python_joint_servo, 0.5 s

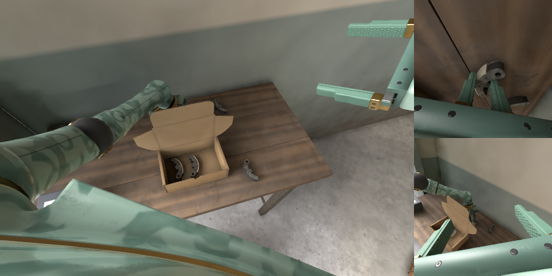R joints 45 49 -31 124 -105 60 -54, 433 -94 478, 34 88 -33, 90 -21 38, 110. L joints 39 21 -32 42 81 -68 -71, 543 256 19, 23 -39 -89, 97 16 18, 24. Torso joints 500. Base. Head 19 57. Camera 90 22 684, 51 17 -84, 32 -95 0
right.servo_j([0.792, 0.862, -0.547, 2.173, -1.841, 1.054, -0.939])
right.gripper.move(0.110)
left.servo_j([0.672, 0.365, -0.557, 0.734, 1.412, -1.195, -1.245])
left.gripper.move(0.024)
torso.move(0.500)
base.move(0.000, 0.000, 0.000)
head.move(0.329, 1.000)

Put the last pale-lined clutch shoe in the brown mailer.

right.servo_j([0.792, 0.863, -0.547, 2.174, -1.841, 1.054, -0.938])
left.servo_j([0.635, 0.454, -0.562, 0.989, 1.431, -1.322, -1.036])
left.gripper.move(0.000)
